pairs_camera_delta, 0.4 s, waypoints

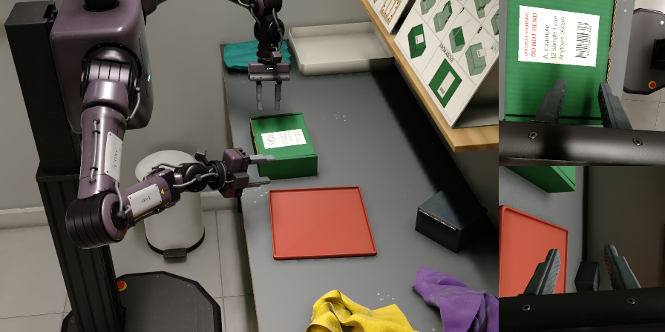R 44 10 1632, 86 -8 51, 19 -87 -46, 50. L 54 -169 1869, 0 97 25, -99 3 -12, 38. Base. Camera 1870, -4 -82 -57

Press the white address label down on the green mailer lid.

R: position x=+2 y=+3 z=-6 rotation rx=+0.0 ry=+0.1 rz=+0.0 grip=+1 | L: position x=-29 y=-61 z=+50 rotation rx=-0.2 ry=+0.2 rz=+0.0 | base forward=+0 left=+0 turn_left=+0.0
